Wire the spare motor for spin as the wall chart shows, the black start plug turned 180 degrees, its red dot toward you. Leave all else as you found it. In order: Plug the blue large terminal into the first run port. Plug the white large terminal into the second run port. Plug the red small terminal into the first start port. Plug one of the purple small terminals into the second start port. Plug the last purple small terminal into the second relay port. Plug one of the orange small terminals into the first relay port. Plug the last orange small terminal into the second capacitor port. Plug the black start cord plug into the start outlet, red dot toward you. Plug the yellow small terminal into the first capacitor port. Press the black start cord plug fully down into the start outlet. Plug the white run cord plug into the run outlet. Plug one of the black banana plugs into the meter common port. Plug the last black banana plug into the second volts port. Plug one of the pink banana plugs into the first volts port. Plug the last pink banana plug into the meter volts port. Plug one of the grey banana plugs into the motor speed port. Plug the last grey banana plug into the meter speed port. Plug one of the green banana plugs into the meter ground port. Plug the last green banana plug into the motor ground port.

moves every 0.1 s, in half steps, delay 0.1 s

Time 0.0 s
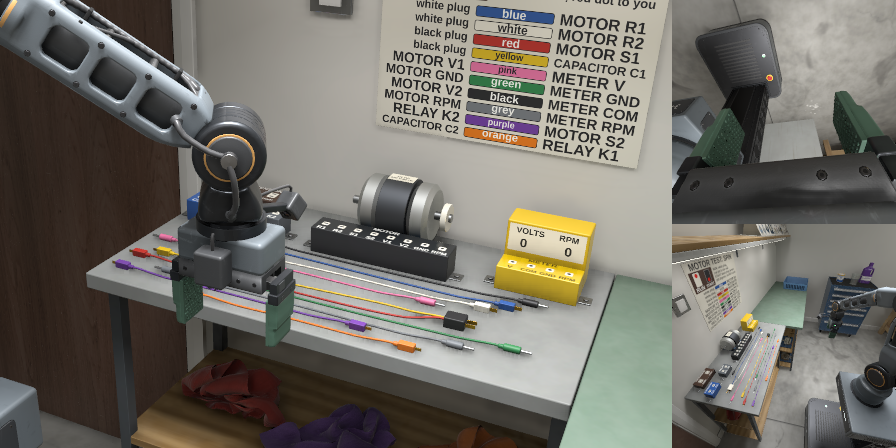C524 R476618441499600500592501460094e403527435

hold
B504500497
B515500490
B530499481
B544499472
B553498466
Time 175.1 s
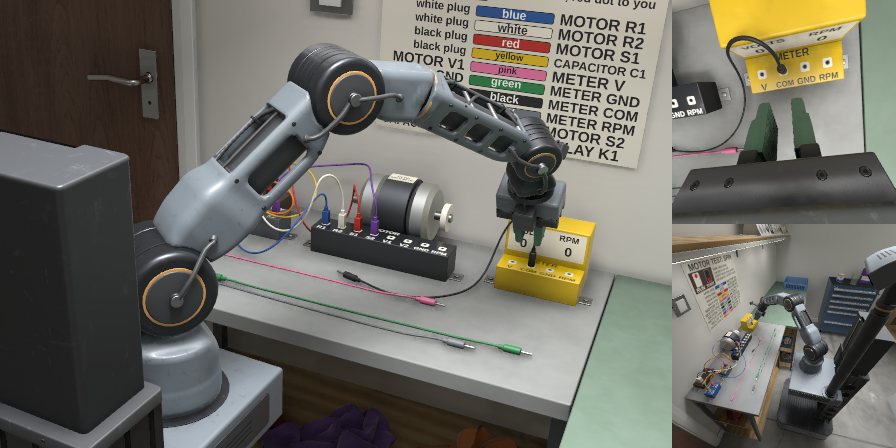C524 R581640558518592536589500455019e499568505

R441494495461548526500
R434512504464556529500
R431514507468560532500
R431508507471560535500
R433502508476560539500
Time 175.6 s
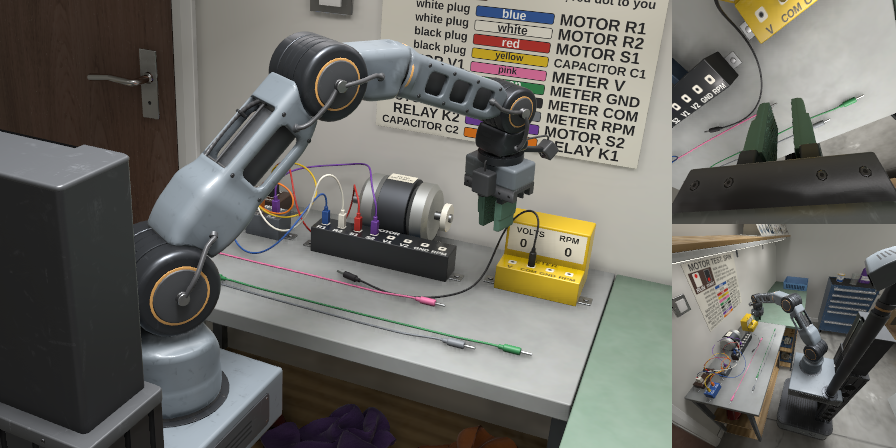C524 R566639558502600503563501422019e496569511

R435500510481560543500
R437498511485560544500
R437498511489560545500
R439498509495560546500
R441504508501560548500
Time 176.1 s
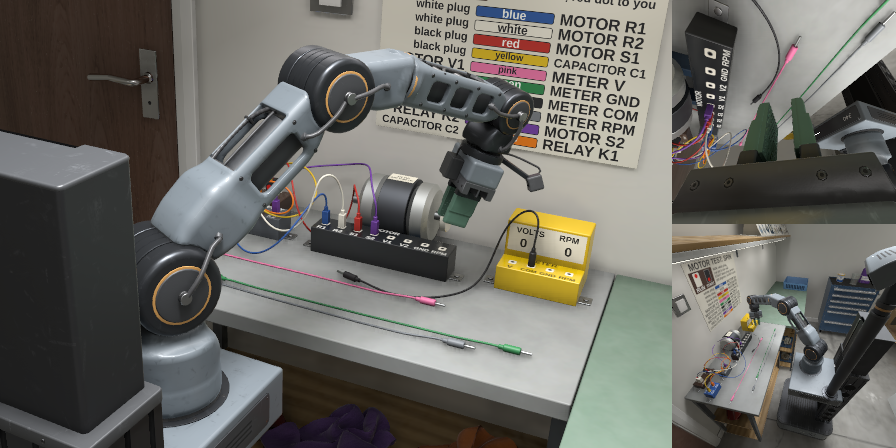C524 R549638560464593496512500401019e499574515

R443514509508560546500
R444530507512560545500
R444546505516560544500
R446562507520558539500
R445576511522552533500
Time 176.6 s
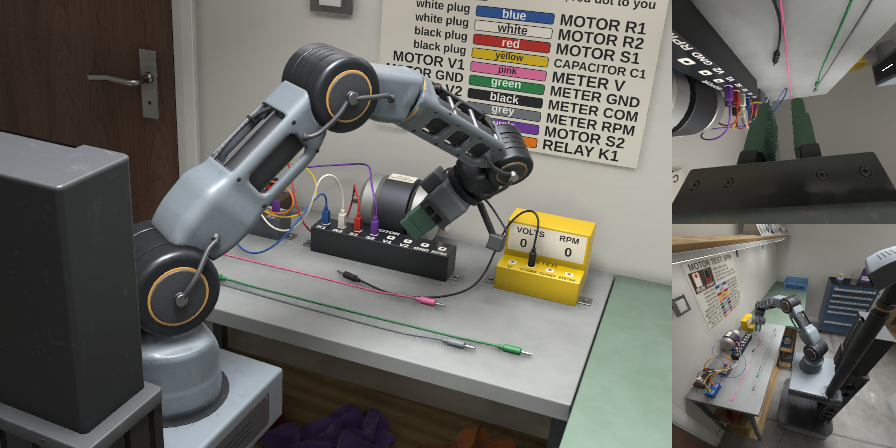C524 R533644562435570530458500409019e500571510

R452574515516538523500
R464562517507520510500
R477540514503506503500
hold
R499504502500500500500
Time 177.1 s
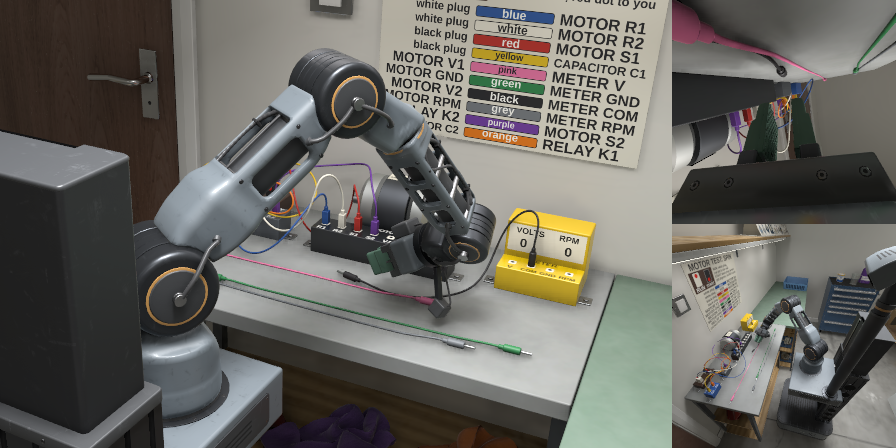C524 R522661566436553556434500425019e502573510

hold
hold
R481506515500500500497
R463514533500498500497
R455520541
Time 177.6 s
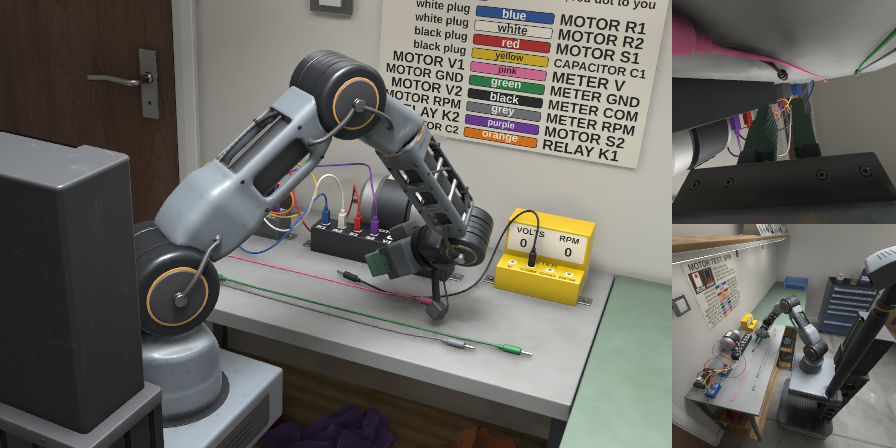C524 R520662567436553556434500425019e502574511

R460522536
R472526523
R486528513
R497524503
R500518500
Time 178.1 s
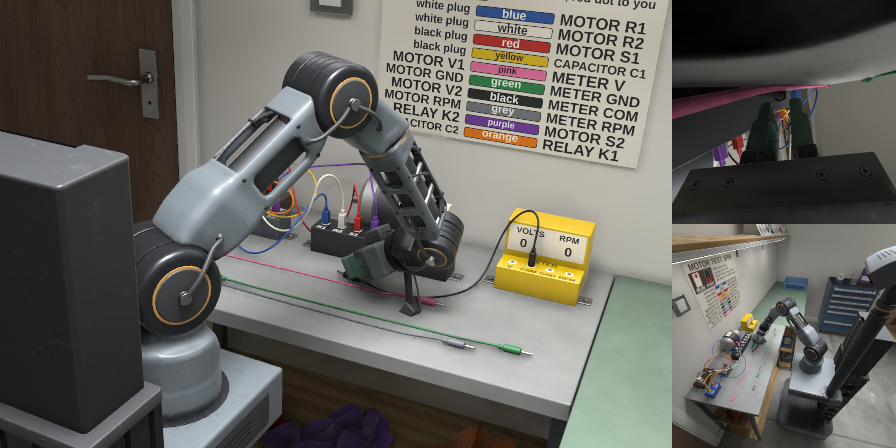C524 R512668575436553555435500424016e500576517

R500510500
hold
R500506500500498500485
hold
hold
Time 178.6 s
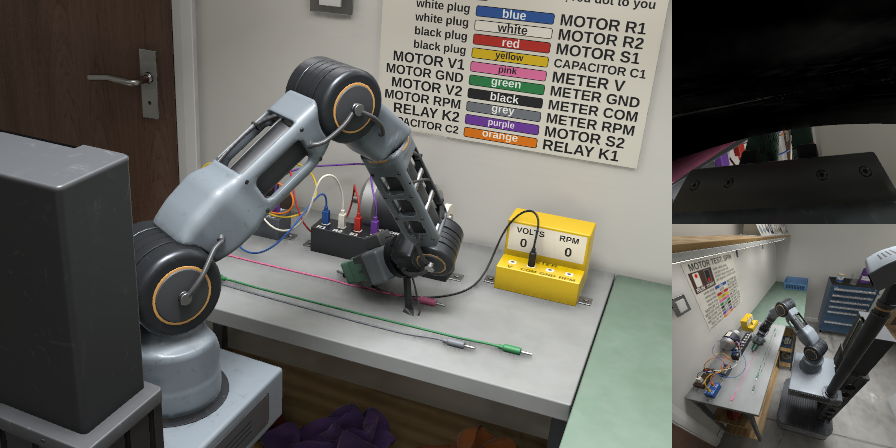C524 R512670575435552555435500424016e501578517

hold
hold
hold
R501504502499502498500
hold
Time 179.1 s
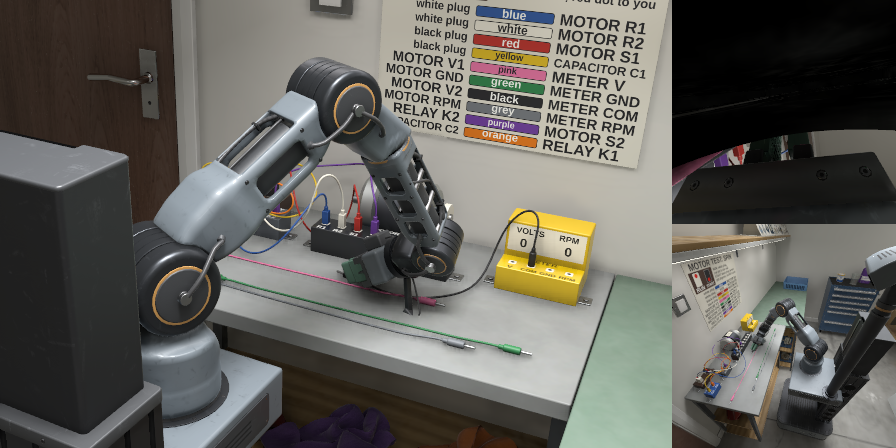C524 R512670575435552555435500424011e501578517

hold
R507474496499498498500
R513440491497494495500
R512406489491480487500
R510392493484466477500
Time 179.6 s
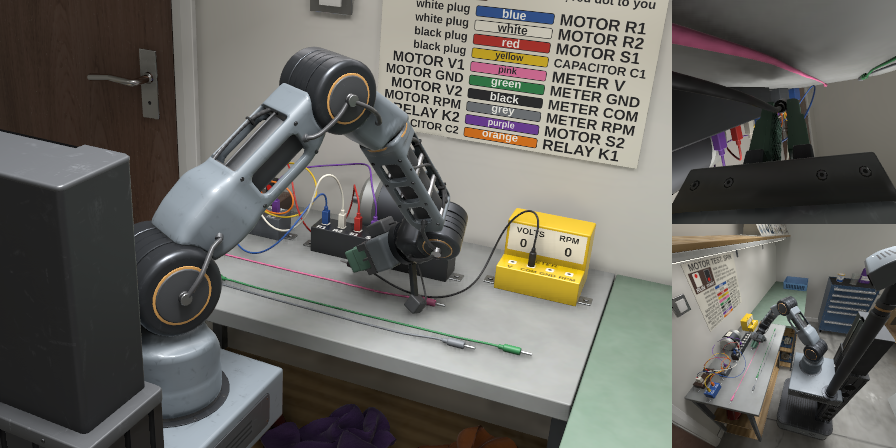C524 R513662574435555552438500422011e499574515

R509392496479454465500
R507402496479446458500
R506426495482442453500
R508450494487442452500
R509474492493442452500
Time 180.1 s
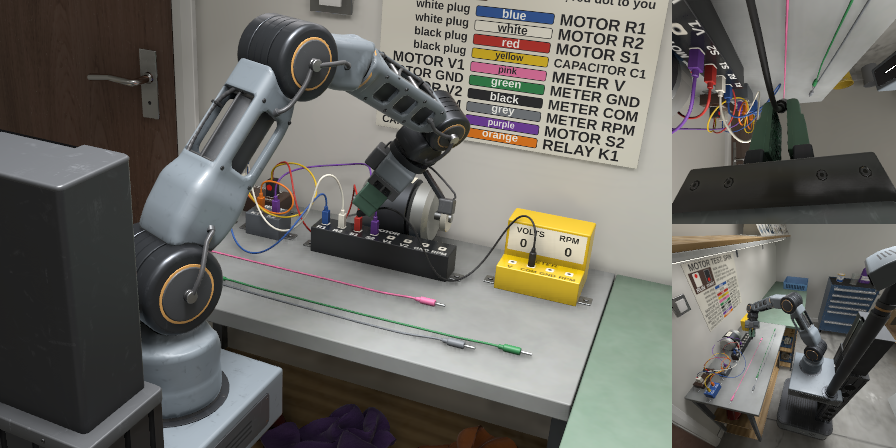C524 R515637572446584512480501402011e487563513

R510490493499442452500
R511500491504442449500
R513506489508442450500
R515508490514442452500
R519508493519442456500
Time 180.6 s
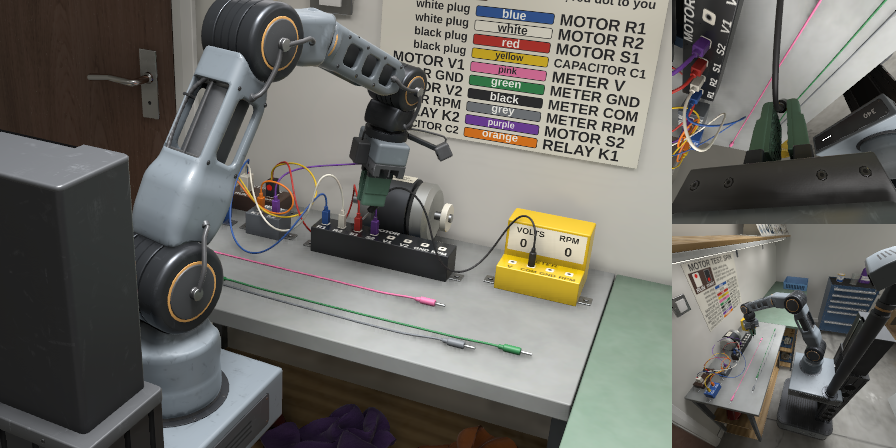C524 R519636570488599496533500406011e476557511

R519506493525444457500
R519506491528444460500
R521506493531446465500
R520506495534448470500
R520506497529456477500
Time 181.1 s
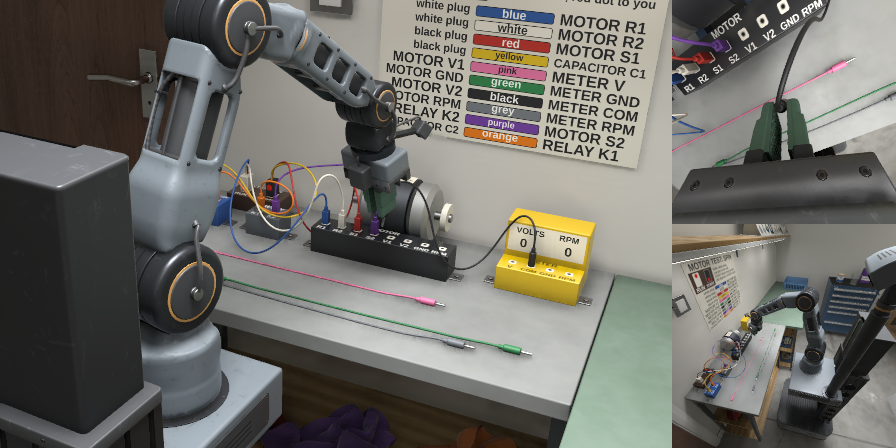C524 R524638568520595524576500435011e467550500

R516508501524466482500
R518522516520474487500
R522538531515480492500
R532550555507488496500
R535552575
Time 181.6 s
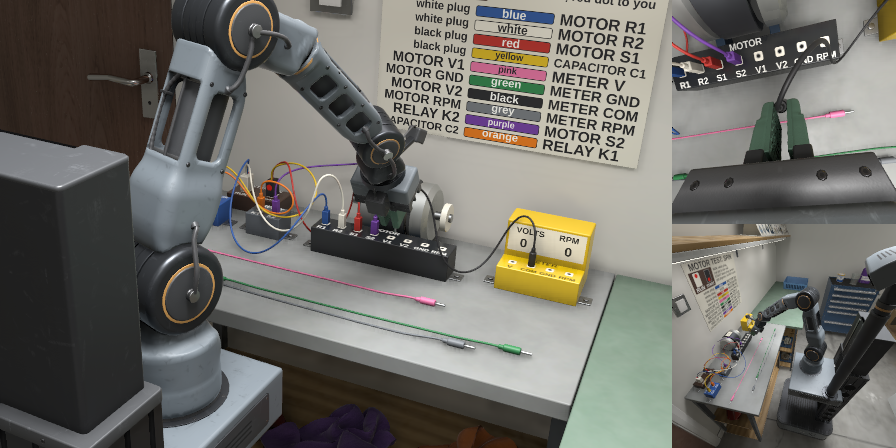C524 R530646574522585547591500458011e472552502

R529536571
R522514554
R513508533
R508512517
R504510507
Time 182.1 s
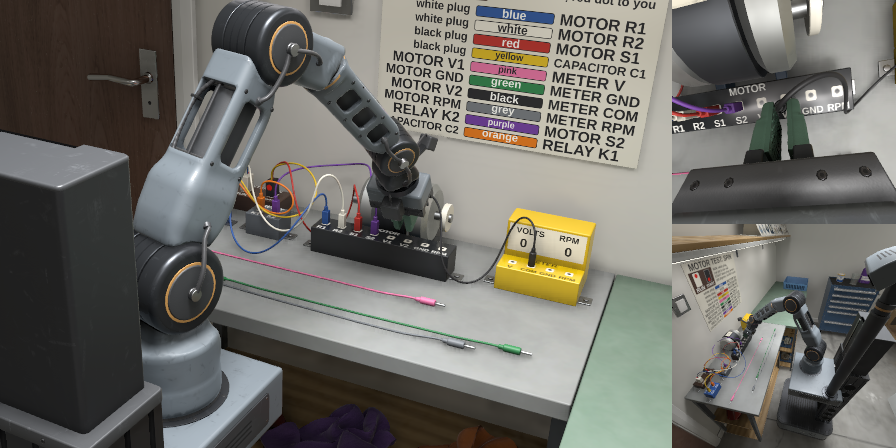C524 R536652587522585548591500459011e479559513

hold
hold
hold
R499506498
R501512498
R500512500
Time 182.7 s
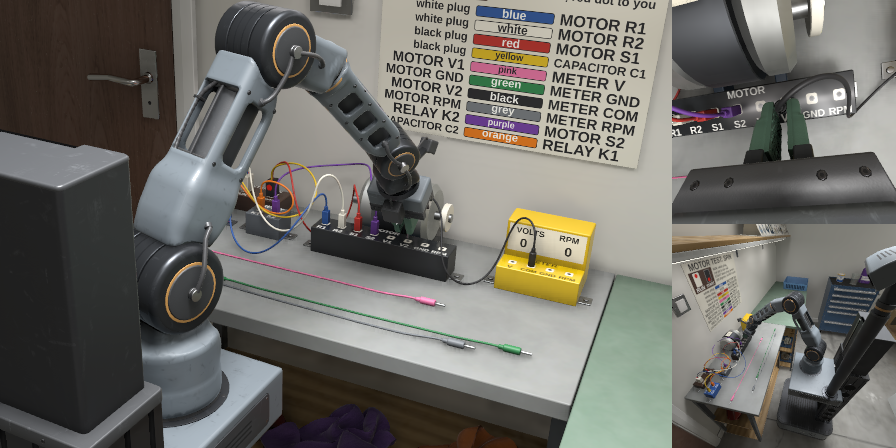C524 R536653587522585548591500459011e480559513

R500508500
R500508500
R500508500
hold
R500502500
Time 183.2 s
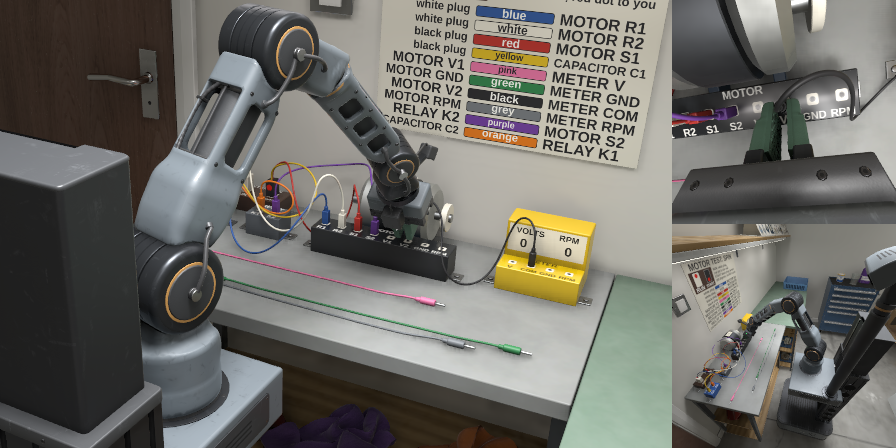C524 R536656587522585548591500459011e481560514

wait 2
R500508500
R500516500
R500522500500500500500
R500524500
R500526500
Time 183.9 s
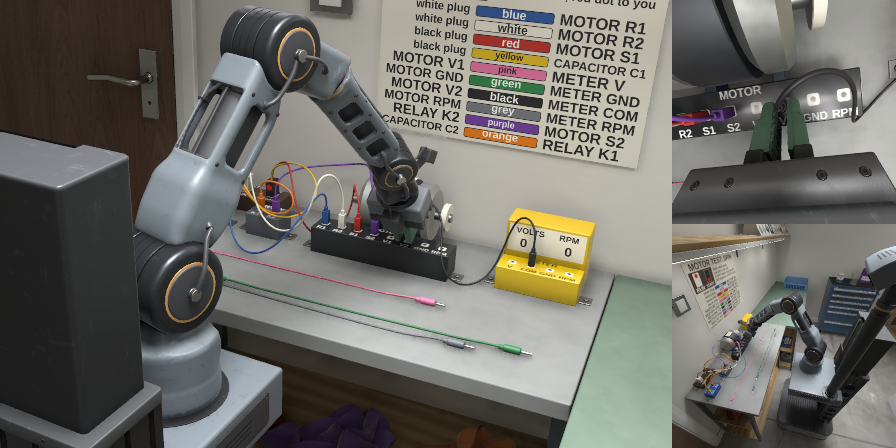C524 R536658587522585549591500459011e481561515

R500532500
R500534500
R500538500
hold
R500536500
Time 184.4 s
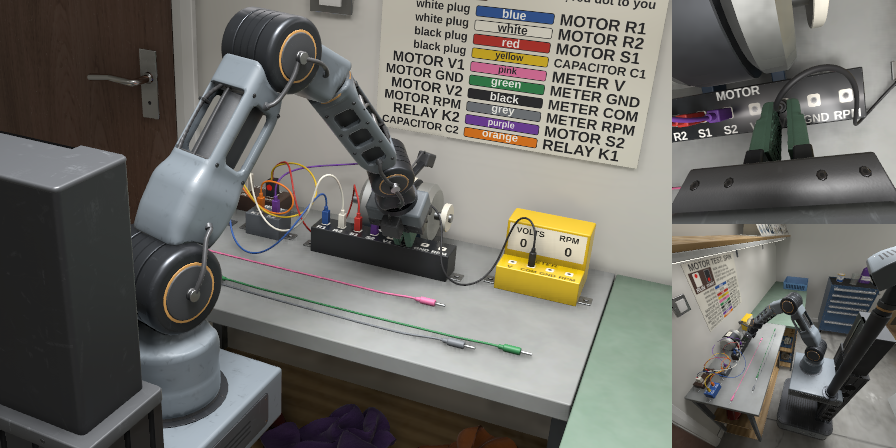C524 R536659587523583550591500459011e482562515

R500524500
R500512500
R500504500
R500498500
R500496500
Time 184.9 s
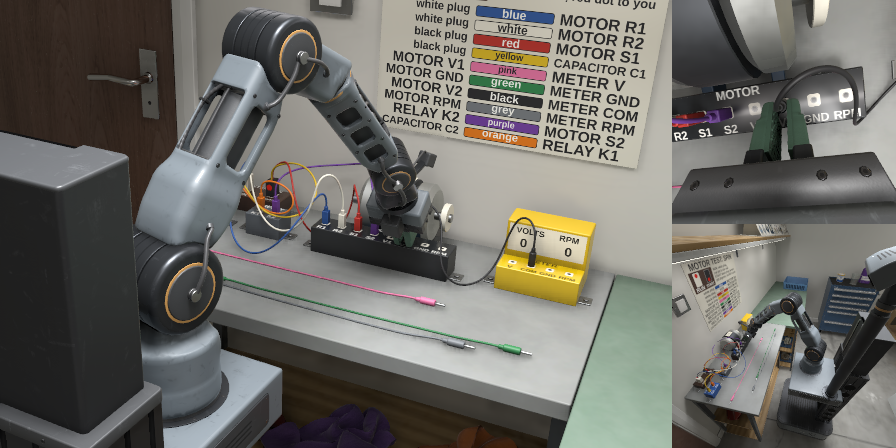C524 R536659587522584549591500458011e482562515

hold
hold
R500496500500500500510
R500496500500500500508
hold
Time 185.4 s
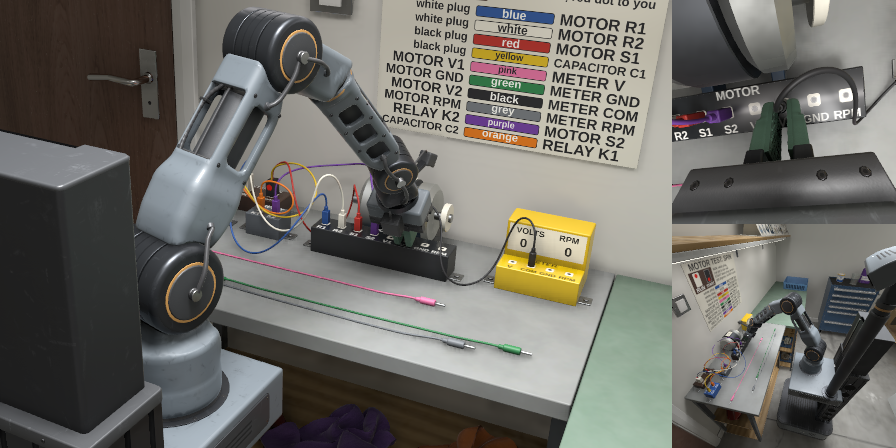C524 R536659587522585548591500459011e482562515

hold
hold
hold
R495486490
R487460473
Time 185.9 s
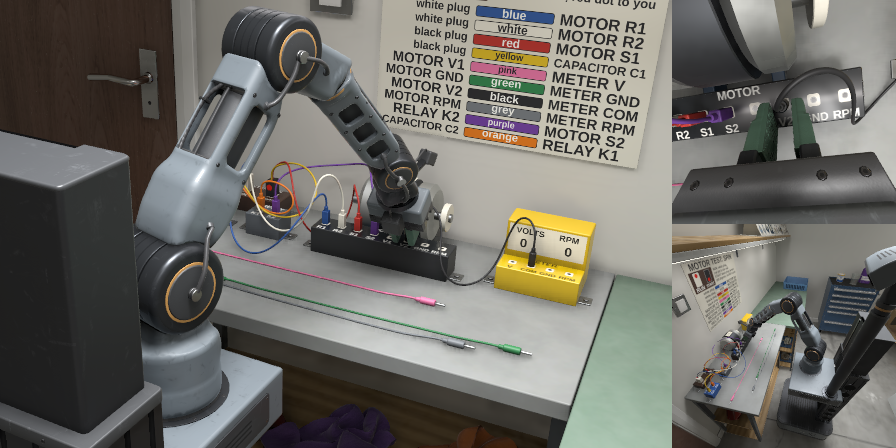C524 R536658587522585548591500459019e481561515

R481428457495500503500
R477402450485500508500
R464408458473506513500
R445438476463518519500
R423472499460532522500
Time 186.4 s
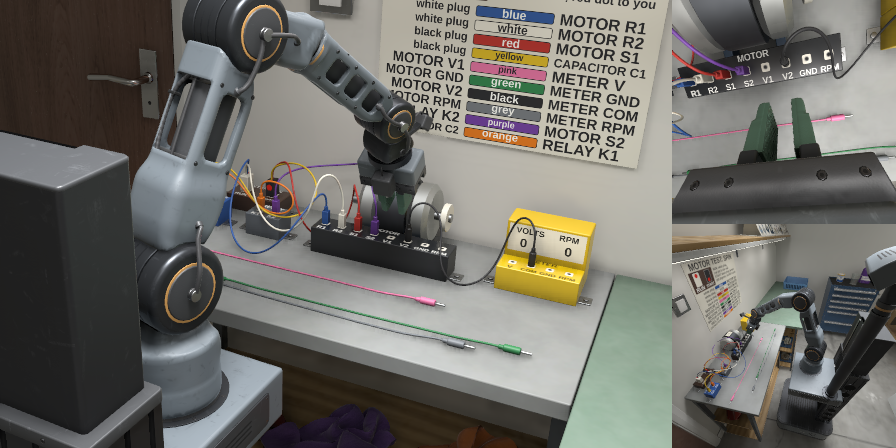C524 R528638576517592536590501456019e472553503

R405500518461544526500
R390514529462554531500
R382514535462558537500
R379508536465558542500
R379504538470558546500
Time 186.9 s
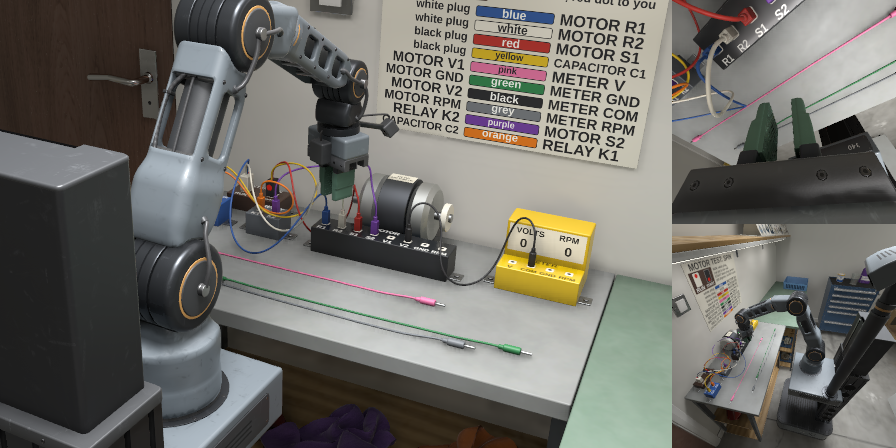C524 R498638583492600495557501418019e467556515

R379502538475560549500
R381500538481560553500
R385504540486560554500
R385512538492560556500
R388528536498560556500
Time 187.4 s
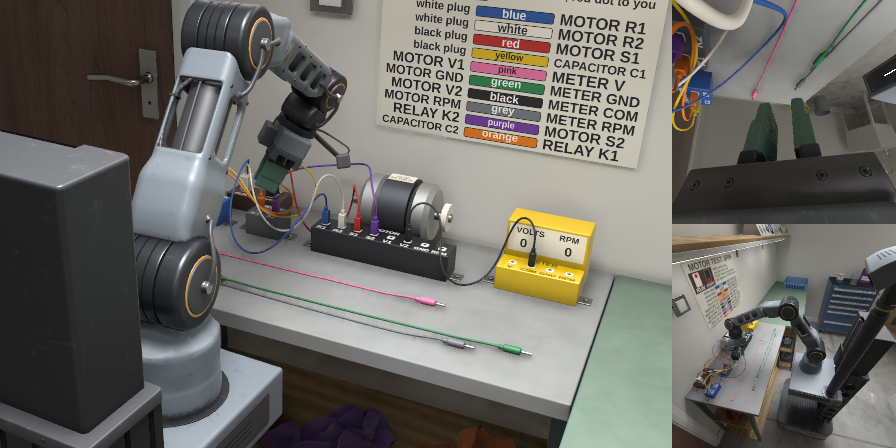C524 R470638592450586495510500401019e467560522

R389548537505560556500
R398566535511554549500
R406578531511548541500
R424576526509536527500
R446566520506518514500
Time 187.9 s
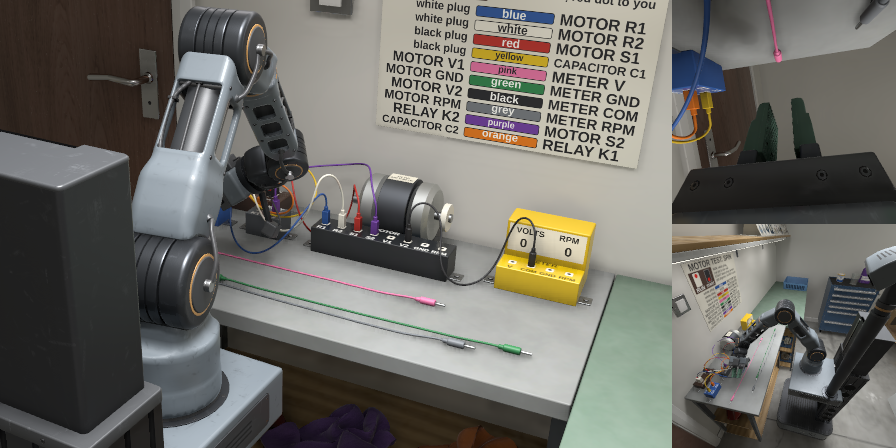C524 R443654601424557530463500407019e465564528

R469544512503506505500
R488522507501502502500
R498506501
hold
hold
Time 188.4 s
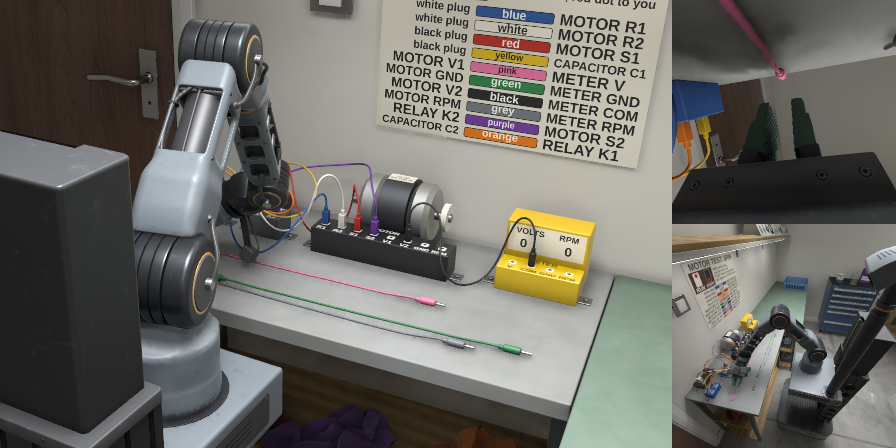C524 R437661603423553535459500409019e463569534

R478508510
R459518519
R452524522
R457524519
R471526513500502500500
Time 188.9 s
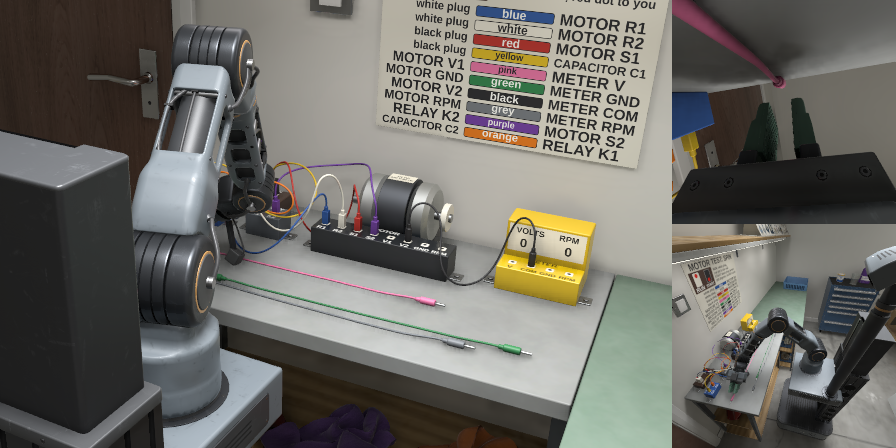C524 R429665607423553535459500409019e460571537

R486528506
R497522503
R499516502
R500510500
R501506498500500500482
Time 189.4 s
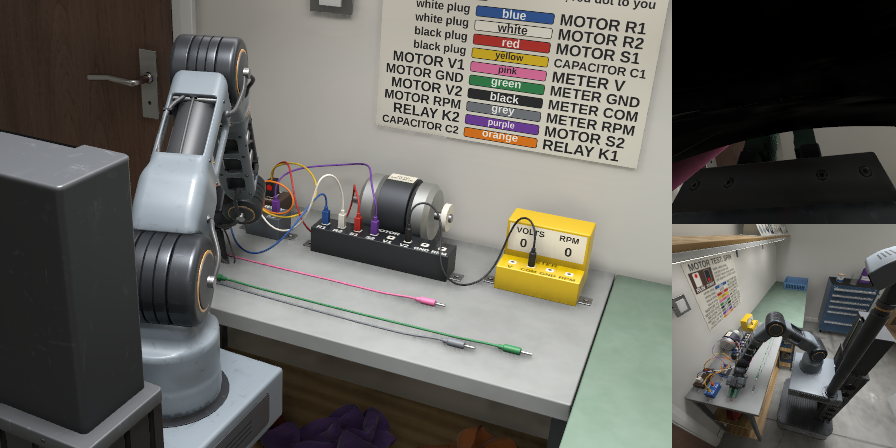C524 R426670608423553536458500409019e458575541

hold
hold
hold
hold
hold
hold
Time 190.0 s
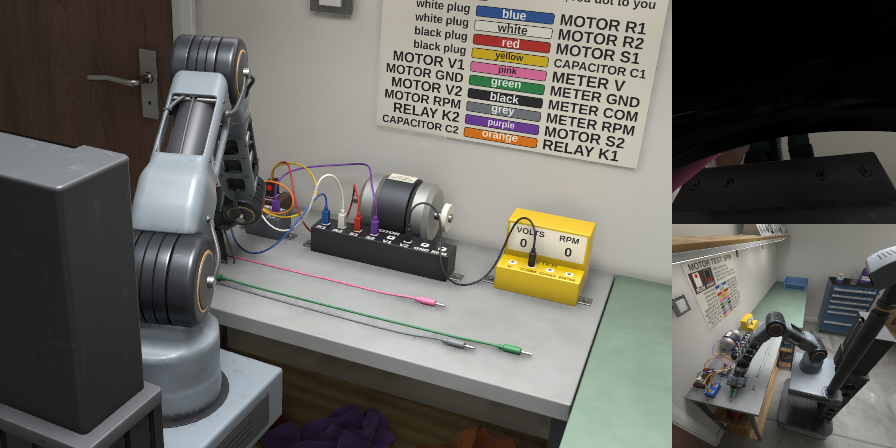C524 R426670608422552536458500409011e458576541

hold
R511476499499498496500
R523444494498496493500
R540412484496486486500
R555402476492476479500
